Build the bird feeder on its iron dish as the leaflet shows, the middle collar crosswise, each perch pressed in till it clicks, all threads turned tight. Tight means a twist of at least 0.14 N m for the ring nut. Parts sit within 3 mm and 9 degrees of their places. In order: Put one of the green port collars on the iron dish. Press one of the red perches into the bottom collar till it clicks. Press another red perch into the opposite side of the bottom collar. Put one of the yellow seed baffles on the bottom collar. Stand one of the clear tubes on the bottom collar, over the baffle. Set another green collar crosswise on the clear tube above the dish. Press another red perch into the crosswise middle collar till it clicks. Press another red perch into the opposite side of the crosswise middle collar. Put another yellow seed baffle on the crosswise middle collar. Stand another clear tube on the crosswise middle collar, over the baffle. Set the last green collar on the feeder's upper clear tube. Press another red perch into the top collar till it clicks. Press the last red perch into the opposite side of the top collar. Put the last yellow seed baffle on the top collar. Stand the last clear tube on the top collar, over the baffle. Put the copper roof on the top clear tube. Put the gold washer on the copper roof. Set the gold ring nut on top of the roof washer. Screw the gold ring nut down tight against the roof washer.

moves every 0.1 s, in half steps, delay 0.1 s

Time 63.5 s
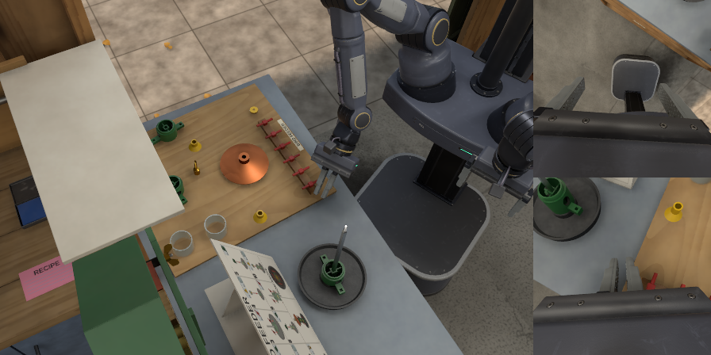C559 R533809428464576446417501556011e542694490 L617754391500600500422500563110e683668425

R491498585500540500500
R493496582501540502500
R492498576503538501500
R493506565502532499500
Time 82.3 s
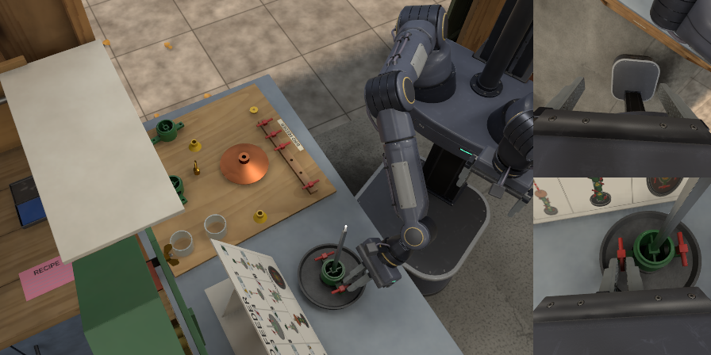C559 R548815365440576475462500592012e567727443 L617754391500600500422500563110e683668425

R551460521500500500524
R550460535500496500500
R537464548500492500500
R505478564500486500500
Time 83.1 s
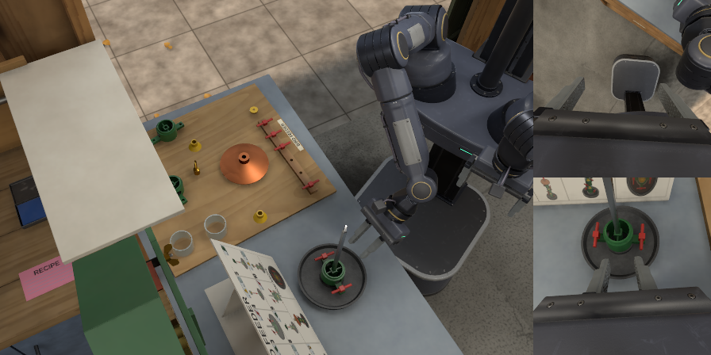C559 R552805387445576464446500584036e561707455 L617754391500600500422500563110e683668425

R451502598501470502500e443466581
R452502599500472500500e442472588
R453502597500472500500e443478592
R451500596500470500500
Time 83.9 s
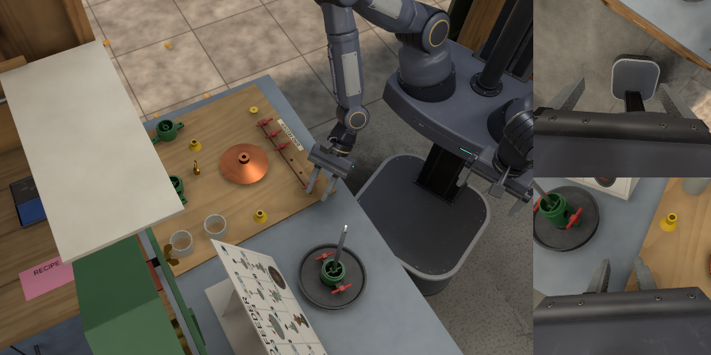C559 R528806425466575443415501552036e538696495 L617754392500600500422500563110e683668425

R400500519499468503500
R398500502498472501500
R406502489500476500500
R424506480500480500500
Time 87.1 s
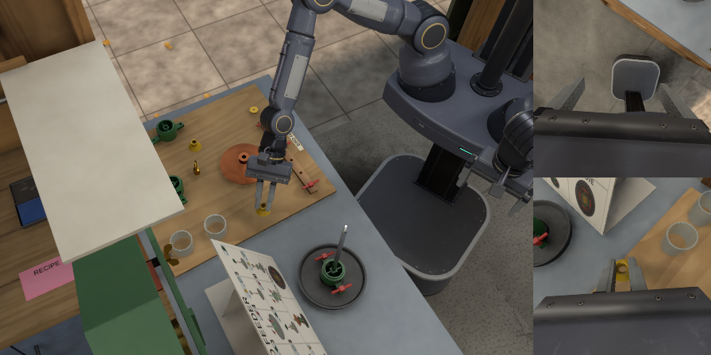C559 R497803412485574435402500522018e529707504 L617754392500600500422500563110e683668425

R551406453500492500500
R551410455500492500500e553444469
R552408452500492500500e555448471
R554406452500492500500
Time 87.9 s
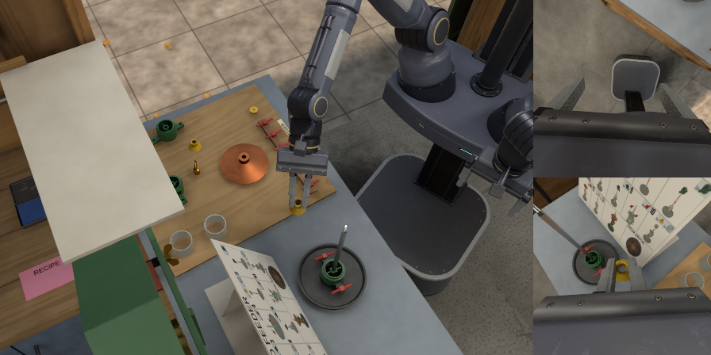C559 R517766393492574433401500511018e550684496 L617754391500600500422500563110e683668425

R553414454500492500500
R558422450500492500500
R559438448500494500500
R559466446500496500500
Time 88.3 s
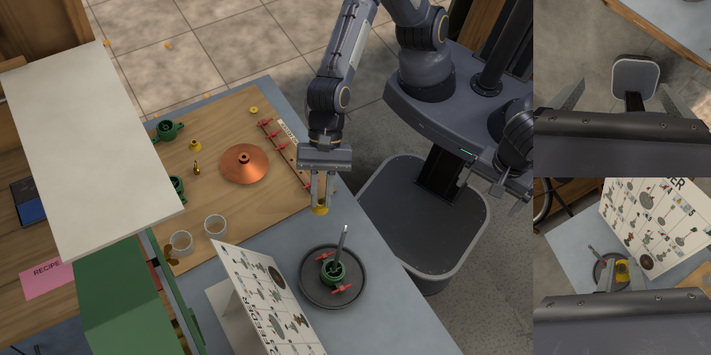C559 R528748383496574433400500505018e558679492 L617754392500600500422500563110e683668425

R552490452
R540504465
R526504479
R514502491
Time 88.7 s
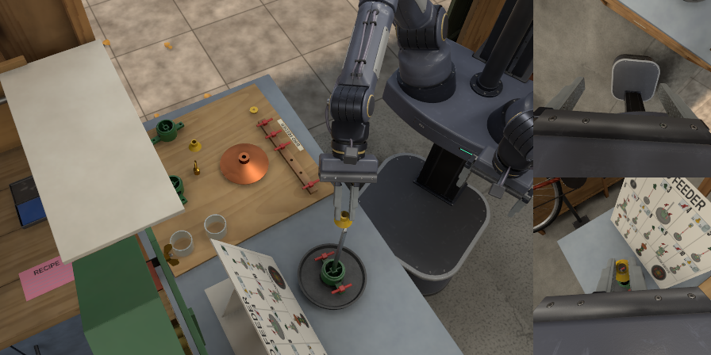C559 R538744373498575433400500504018e563679485 L617754391500600500422500563110e683668425

hold
hold
hold
R503508503
R501518504501500502500
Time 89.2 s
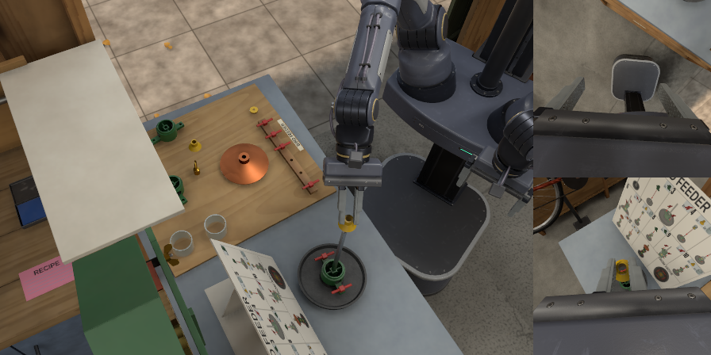C559 R539744372498574433400500504018e563680484 L617754392500600500422500563110e683668425

R501526504
R503528501
R504530500
R504532500
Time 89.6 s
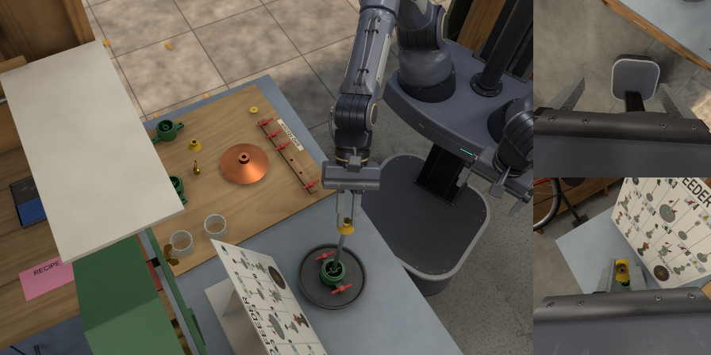C559 R539749372497575433400499504018e562681483 L617754392500600500422500563110e683668425

R503532501
R503534501
R504546500
R504560500
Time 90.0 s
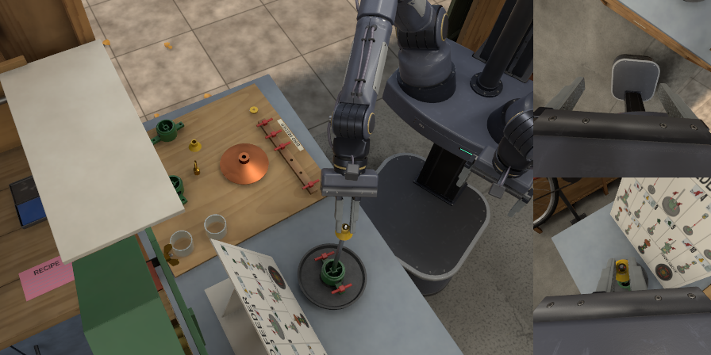C559 R539756373497575434400500504018e561682482 L617754391500600500422500563110e683668425

R503572501
R503576501
R503576501
R503578501
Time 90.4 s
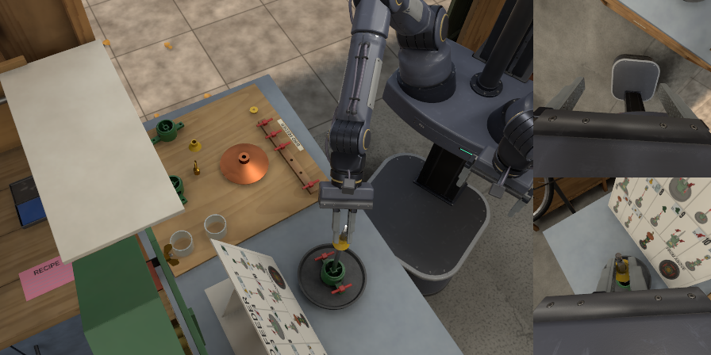C559 R539770372497575434400499504018e557687478 L617754391500600500422500563110e683668425

R504576500
R504576500
R503576501
R501574502
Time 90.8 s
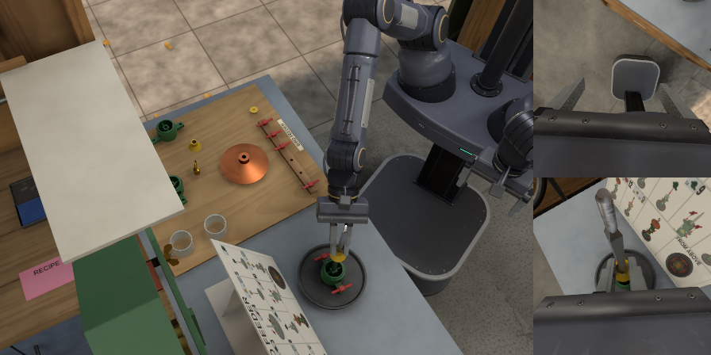C559 R539787372497575434400499503018e553695473 L617754392500600500422500563110e683668425

R503572501
R503564501
R503550501
R503534501
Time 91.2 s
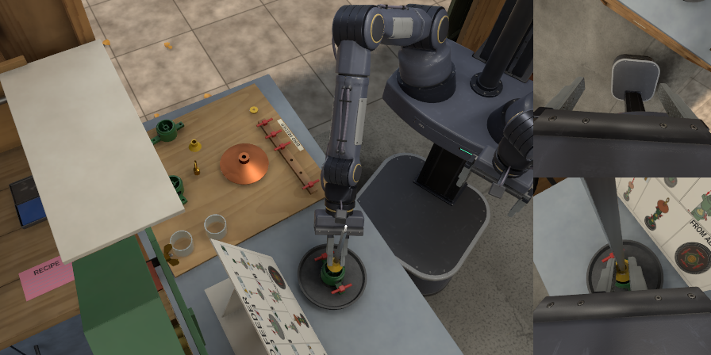C559 R539802373497575434400499503018e548704468 L617754391500600500422500563110e683668425

R504522500
R503516501498500501514
R503510501
hold
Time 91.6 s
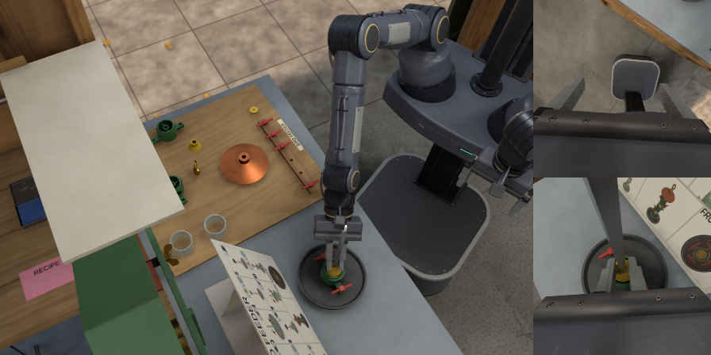C559 R539808373497574433400499503018e546708467 L617754392500600500422500563110e683668425

hold
hold
hold
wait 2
R502492512
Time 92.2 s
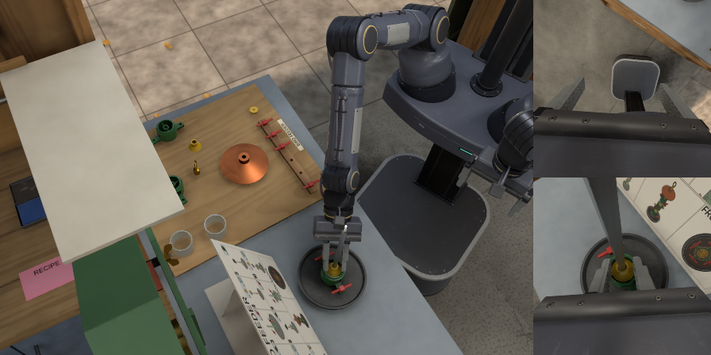C559 R539808373497574433400499504032e546708467 L617754392500600500422500563110e683668425

R502484529
R503476552
R500472568502500499540
R478476571502506499540
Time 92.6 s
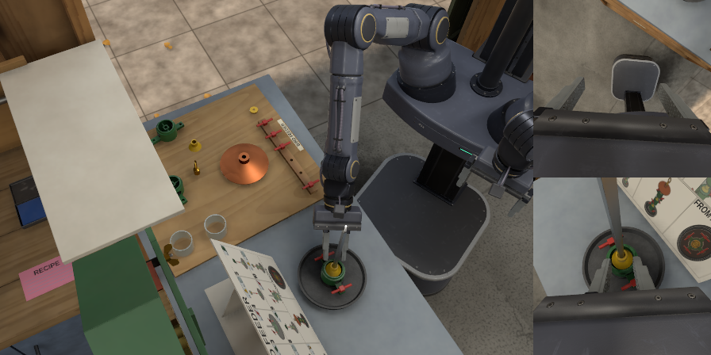C559 R539805380497574433400499504032e545705471 L617754391500600500422500563110e683668425

R452486561500514500540
R426496552500520500540
R406500546503524501539
R396502546503528501500
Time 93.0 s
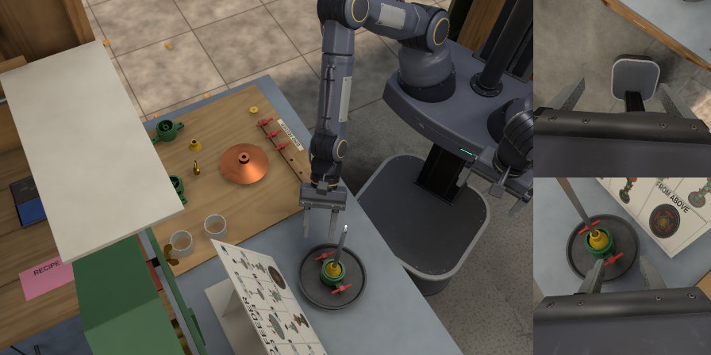C559 R527803393490575434401500515059e541700482 L617754392500600500422500563110e683668425

R396502546502530499500
R392504547502530499500
R392504547502530499500
R394502547502528499500
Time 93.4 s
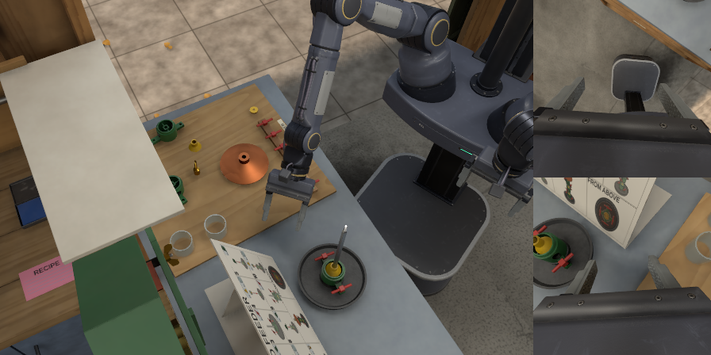C559 R504804402477576439406500535077e538700487 L617754392500600500422500563110e683668425

R396502548502528499500
R400502546500528500500
R405504542500526500500
R421508530500522500500
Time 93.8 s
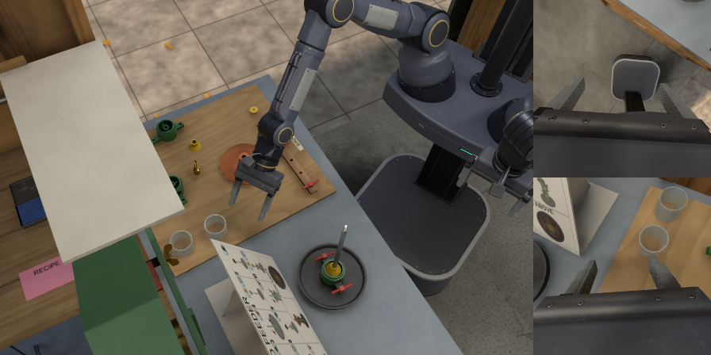C559 R482804412466576445415500553077e535703489 L617754392500600500422500563110e683668425

R440514516502516499500
R460516502501510502500
R481516494
R494510496
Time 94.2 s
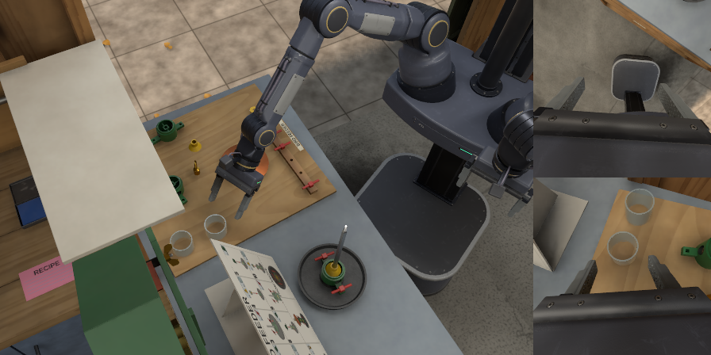C559 R470808414461577449421500561077e533708487 L617754391500600500422500563110e683668425

R499500498500500500500
hold
hold
hold
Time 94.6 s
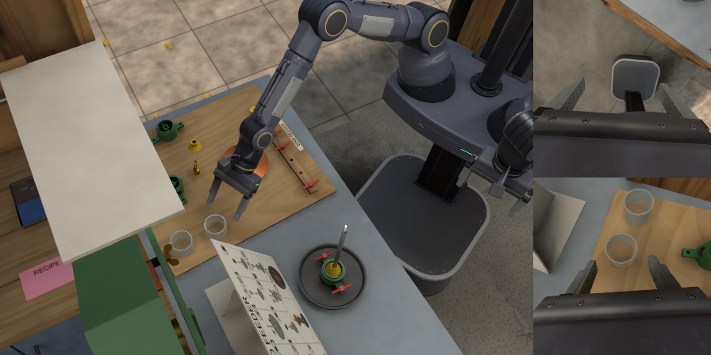C559 R469809414461577449421500561077e532710486 L617754392500600500422500563110e683668425

hold
R500506496
R496516489
R488528481
R484534476
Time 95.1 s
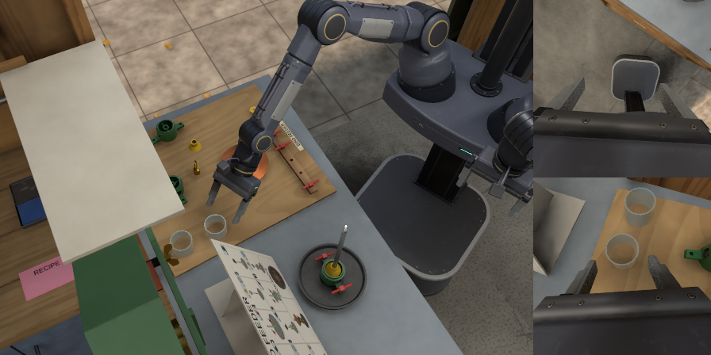C559 R468811412461577449421500561077e532712485 L617754392500600500422500563110e683668425

R484536476
R486532480
R490522485
R494514489500500500460
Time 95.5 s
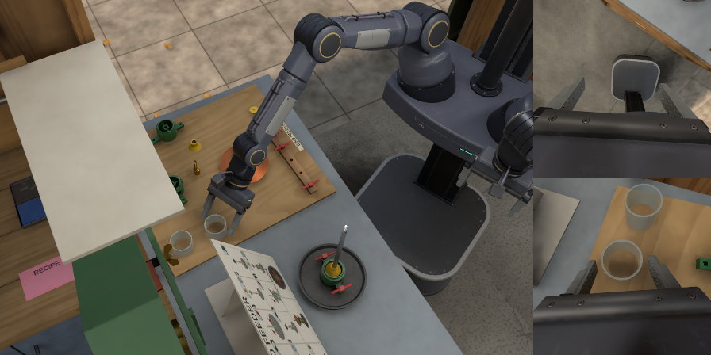C559 R465819407461577449421500561077e530721481 L617754391500600500422500563110e683668425

R498506494500500500460
R499502498501500502460
R502500499501500502460
R504498499500500500460
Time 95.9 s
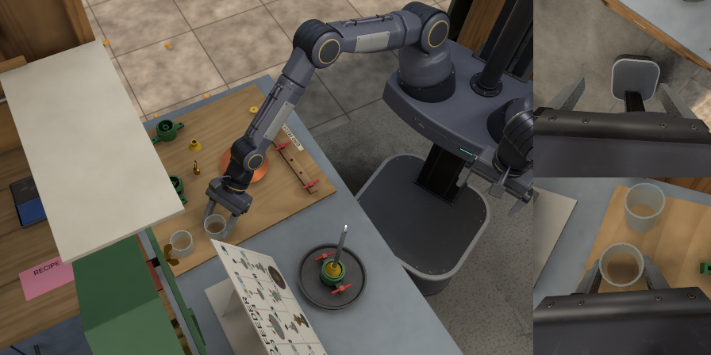C559 R464820406461577449421500561057e529725479 L617754392500600500422500563110e683668425

R504498500500500500490
R503498501500500500490
R503498501500500500490
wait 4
R504484500
R504466500
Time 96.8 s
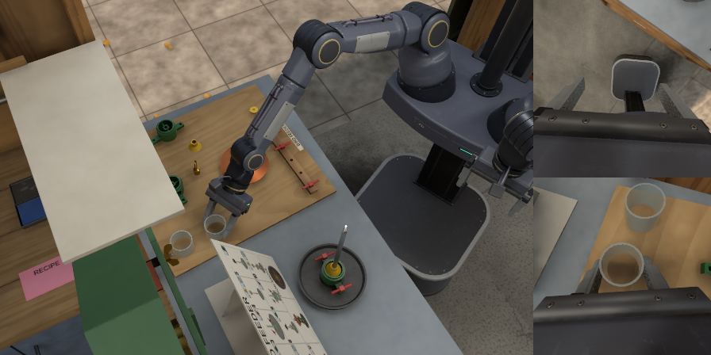C559 R464820406461577449421500561057e529725479 L617754391500600500422500563110e683668425

R511438496
R524418491500496500500
R546408480500492500500
R562412472500488500500
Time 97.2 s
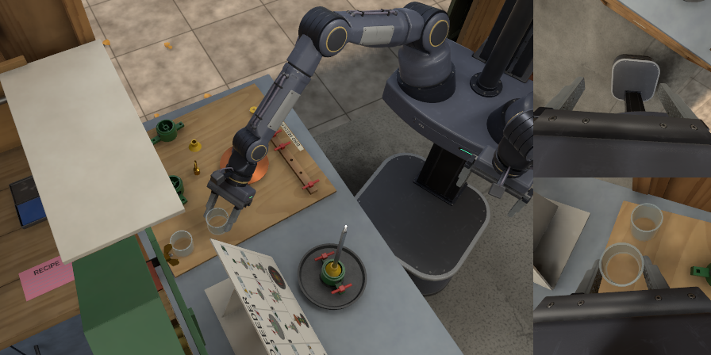C559 R467807405462577449420500560057e532716480 L617754391500600500422500563110e683668425

R573416468500486500500
R575418467500484500500
R577418466500484500500
R575418467500486500500e546448497
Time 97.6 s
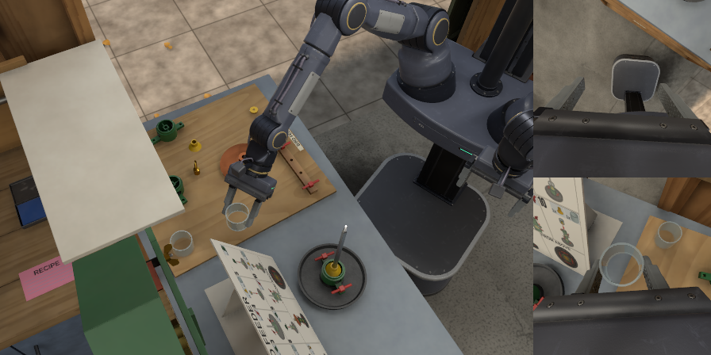C559 R481790398467577445414500551057e541701481 L617754391500600500422500563110e683668425

R577416466500486500500
R577418466500486500500
R575420467500486500500
R577416466500484500500
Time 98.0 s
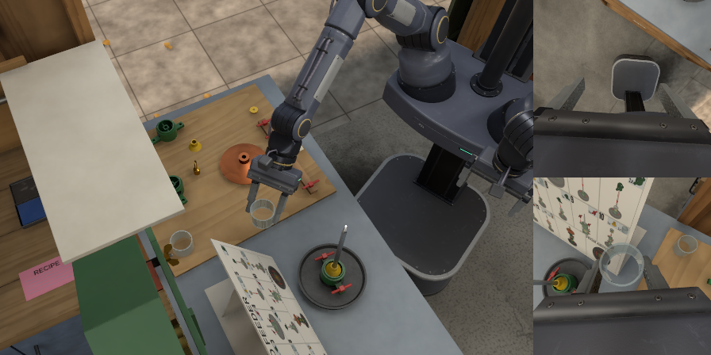C559 R497773391473576442409500542057e551690482 L617754391500600500422500563110e683668425

R580416468500484500500
R579416466500486500500
R577420466500486500500
R579420466500486500500
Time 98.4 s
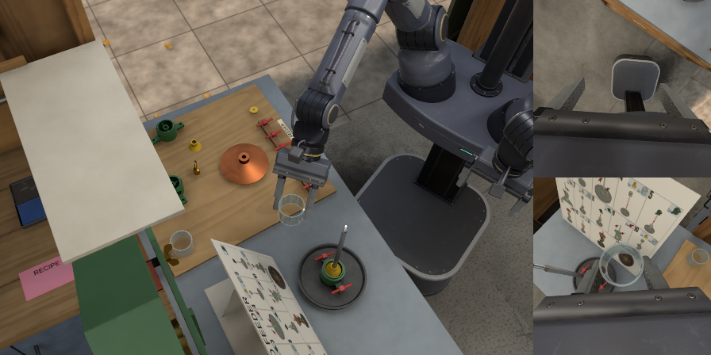C559 R513756384479577439405500532057e559682484 L617754392500600500422500563110e683668425

R585436466500488500500
R590452462500490500500
R585480464
R568500470
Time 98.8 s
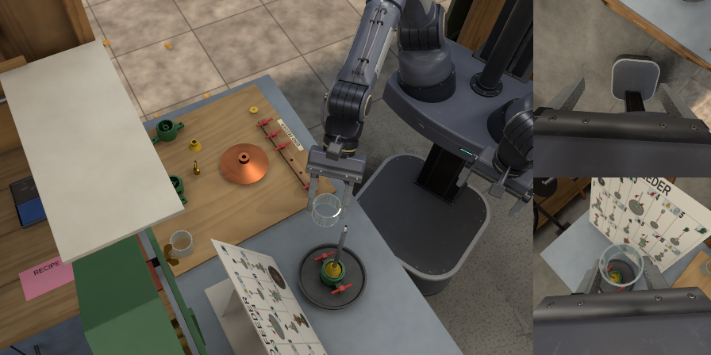C559 R530744377484577438403500525057e567678484 L617754392500600500422500563110e683668425

R552506478500498500500
R534504487
L503500501
R506500500
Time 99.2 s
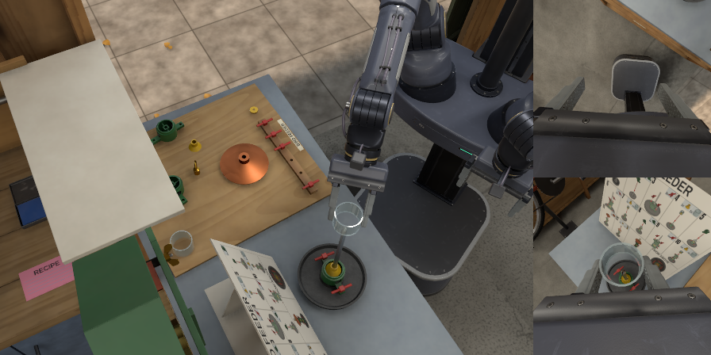C559 R539745373485577438403500524057e572677481 L617754391500600500422500563110e683668425

hold
hold
R503508501
R503518503
R503528503
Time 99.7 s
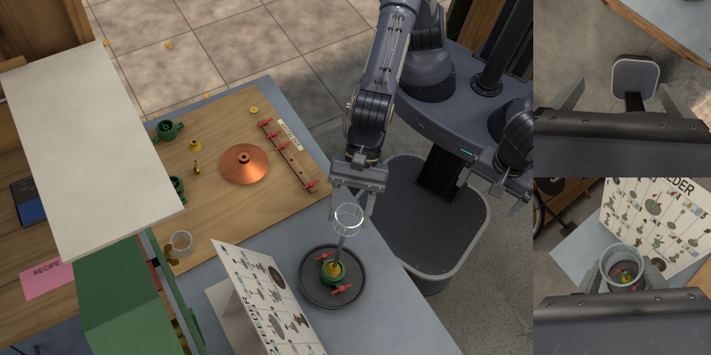C559 R539746373485577438403500524057e572677481 L617754392500600500422500563110e683668425

R505532502
R504546500
R504560500
R503570501
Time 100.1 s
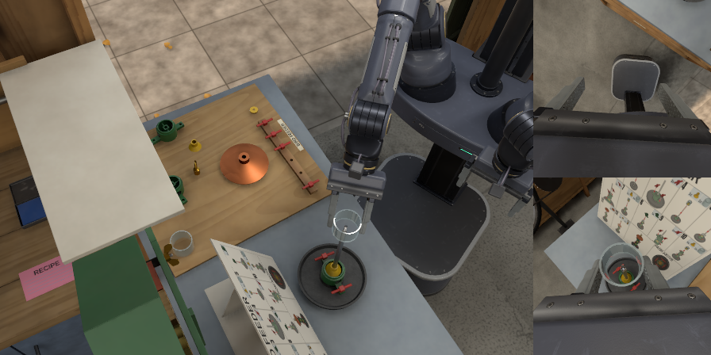C559 R539755373485577438403500524057e571678479 L617754392500600500422500563110e683668425

R503574501
R503574501
R504574500
R504576500
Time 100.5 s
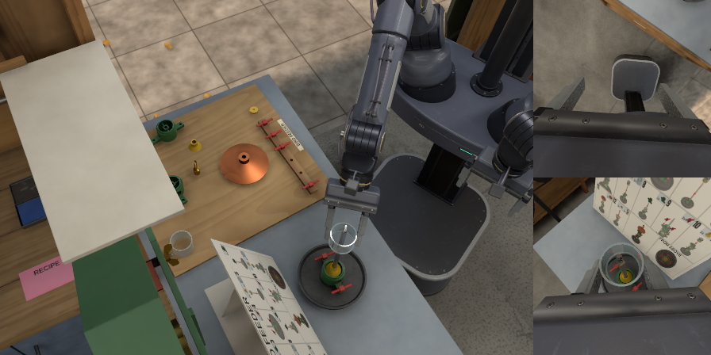C559 R539770373485577438403500524057e569683474 L617754391500600500422500563110e683668425

R504574500
R503572501
R503574501
R503574501
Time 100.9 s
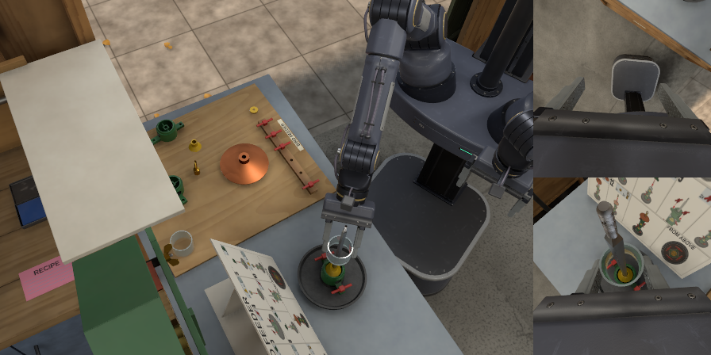C559 R539786373485577438403500524057e566689468 L617754391500600500422500563110e683668425

R503574501
R503568501
R503562501
R504548500
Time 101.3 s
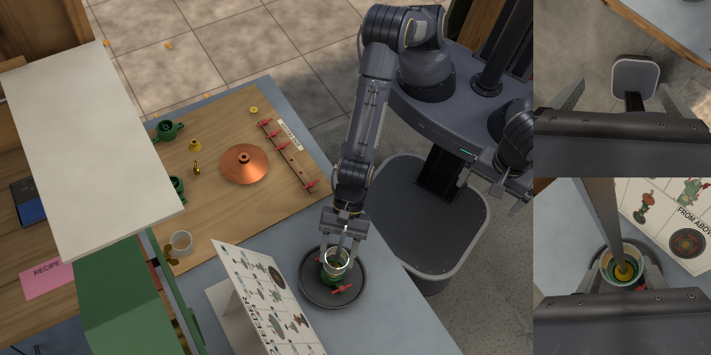C559 R539801373485577438403500524057e562697462 L617754391500600500422500563110e683668425

R503534501
R503520501
R503514501500500500516
R503508501
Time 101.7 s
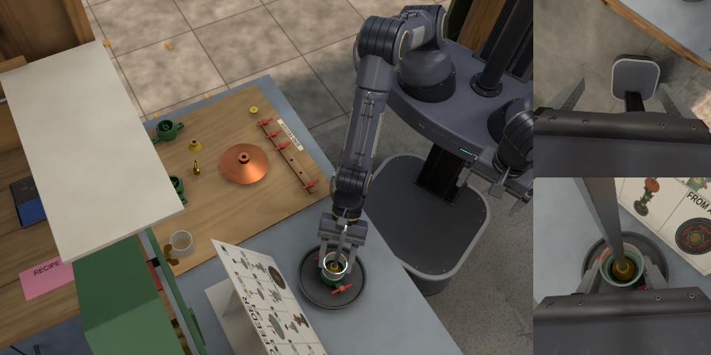C559 R539808373485577438403500524057e561702459 L617754392500600500422500563110e683668425

hold
hold
hold
hold
R507492512
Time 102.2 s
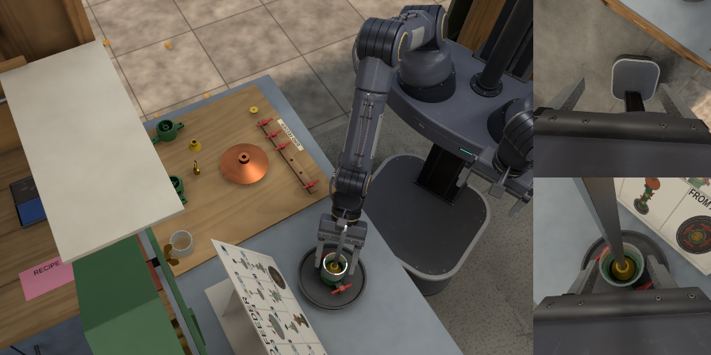C559 R539809373485577438403500524073e560703458 L617754392500600500422500563110e683668425

R511486530
R516478554
R517474573501502502504
R503474580500506500500
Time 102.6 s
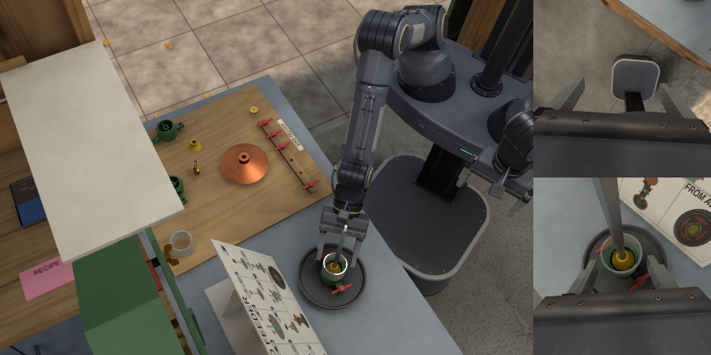C559 R540807379485577438403500524073e560699462 L617754391500600500422500563110e683668425

R480482576500512500500
R444492566500520500500
R420496554500526500500
R400498553500530500500
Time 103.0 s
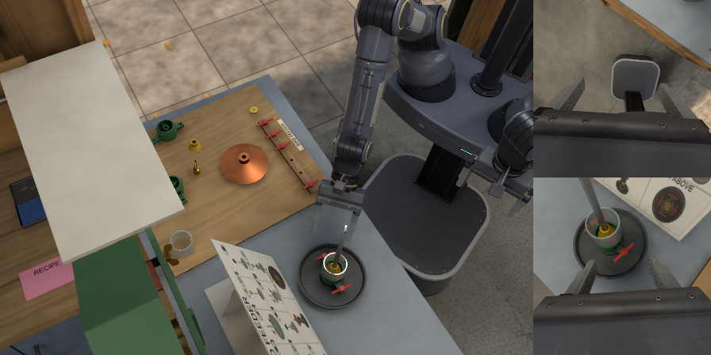C559 R536803394480577439405500532077e560691470 L617754392500600500422500563110e683668425

R396498554500532500500
R395498555500532500500
R396496552501532502500
R393498556501534502500
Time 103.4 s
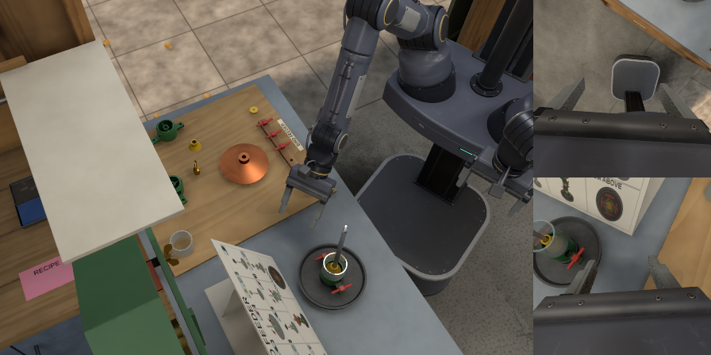C559 R514803405467577445415501552077e555691475 L616754392500600500422500563110e683668425

R398498554500534500500
R395498555500534500500
R395498555500532500500
R393498558501532502500
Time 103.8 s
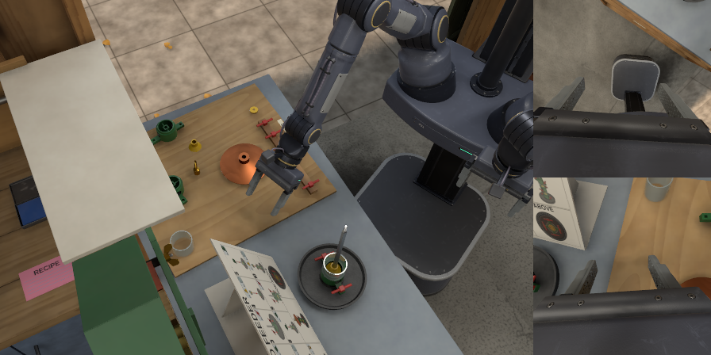C559 R492803417455577455430500571077e551694476 L617754391500600500422500563110e683668425

R397498556501534502500
R397496556501534502500
R395496557500534500500
R398496558500532500500
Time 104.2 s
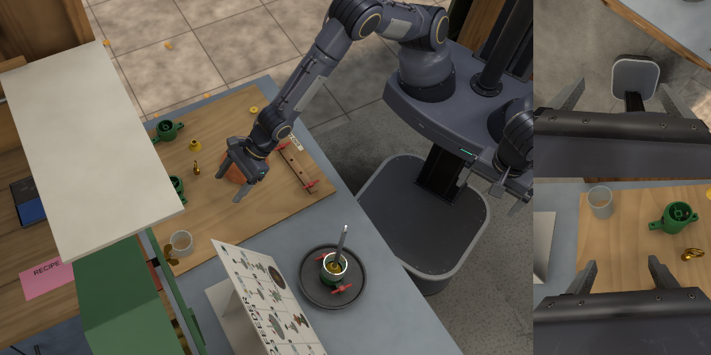C559 R469803428445577467448500586077e547699475 L617754391500600500422500563110e683668425

R408498552500530500500
R421504539501524502500
R433512527501518502500
R458516514501510502500
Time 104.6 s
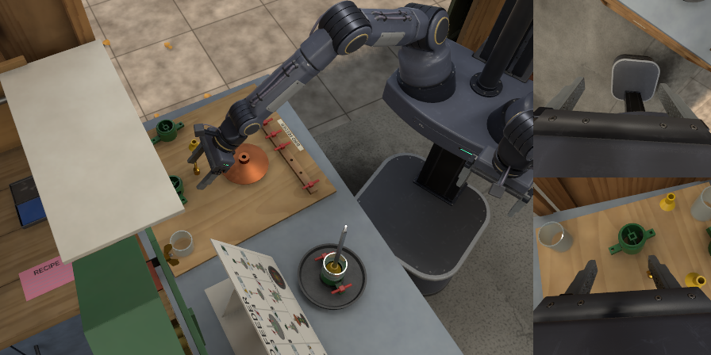C559 R449803439440577479468500595077e542708472 L617754392500600500422500563110e683668425

R476516505
R491508499
hold
hold
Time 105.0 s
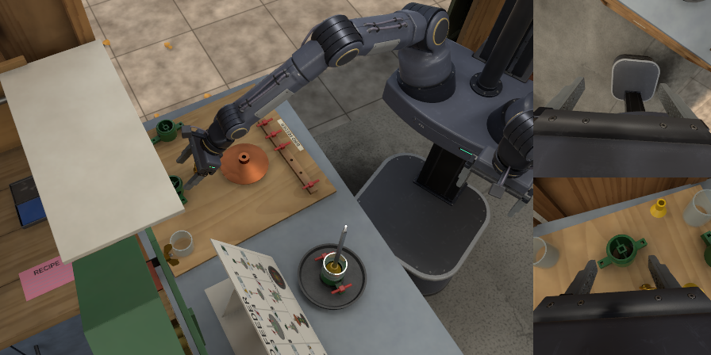C559 R442806440438577482472500596077e539715471 L616754391500600500422500563110e683668425

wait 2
R497506499
R490514497
R481526494
R474532493
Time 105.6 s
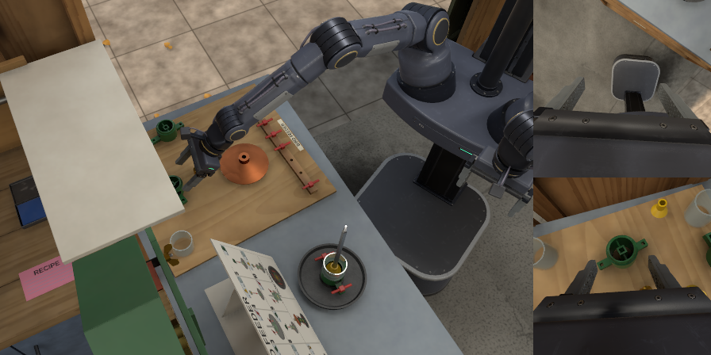C559 R441808440438577482472499596077e538717471 L617754392500600500422500563110e683668425

R471536492
R476530492498500501500
R483522494
R490514497500500500460
